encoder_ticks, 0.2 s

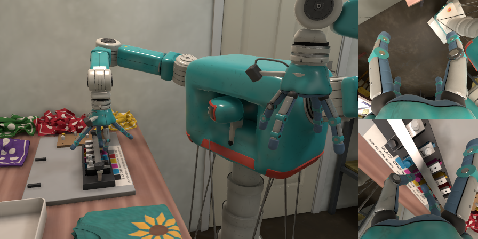R joints 84 76 -81 122 -85 78 -19, 393 -281 94, 0 1 -100, -14 -99 -1, 21, tips 0 -17 123, 96 0 109, 0 17 123, -97 0 108. L joints 100 94 -61 124 -57 104 -32, 316 333 301, 1 1 -100, 0 -100 -1, 126, tips 0 73 123, 73 0 123, 0 -73 123, -73 0 123. Torso joints 379. Base. Camera 817 598 488, -62 -73 -30, -77 64 3
3001,2914,1130,3439,1080,2932,1834,21,0,-17,123,96,0,109,0,17,123,-97,0,108,3189,3123,1350,3462,1402,3229,1680,126,0,73,123,73,0,123,0,-73,123,-73,0,123,379,0,0,2048

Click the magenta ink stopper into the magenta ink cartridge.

3001,2912,1130,3440,1079,2932,1837,11,0,-13,124,95,0,109,0,12,123,-97,0,108,3189,3123,1350,3462,1402,3229,1680,126,0,73,123,73,0,123,0,-73,123,-73,0,123,379,0,0,2048
